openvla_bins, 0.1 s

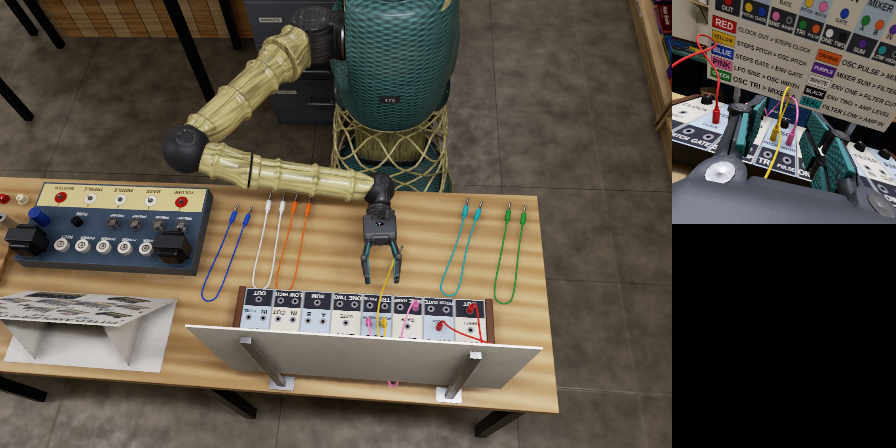R 109 118 1264, 1 90 -43, -100 4 7, 56. Base. Camera 2160, -7 -46 -88

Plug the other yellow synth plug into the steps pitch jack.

128 122 127 138 130 130 127 128 128 128
